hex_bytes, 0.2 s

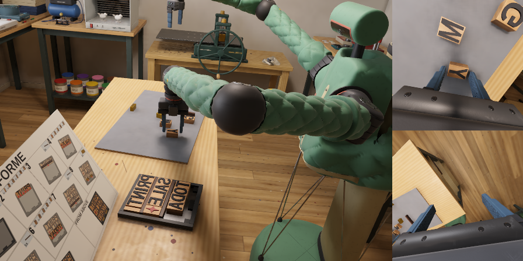R -84 353 1815, 0 100 0, 39 0 92, 110. L -41 612 1117, 1 100 0, 100 -1 2, 55. Base. Camera 652, 4 48 88, 100 -8 0

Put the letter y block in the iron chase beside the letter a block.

8008008008008008000008037FF804800800800A18800800800
